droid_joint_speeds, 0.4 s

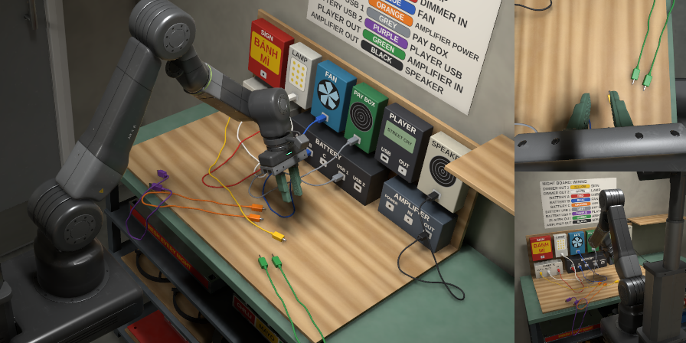R joints -1 41 91 -34 51 108, 574 -140 150, 4 -43 -90, -100 -9 0, 28. Torso joints 484. Base. Camera -456 -1138 1357, 53 58 -63, 77 -63 7

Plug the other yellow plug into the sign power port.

[0.01, 0.09, 0.25, -0.23, -0.37, 0.08, 0.75, 0.000, 0.000, 0.000, 0.000]
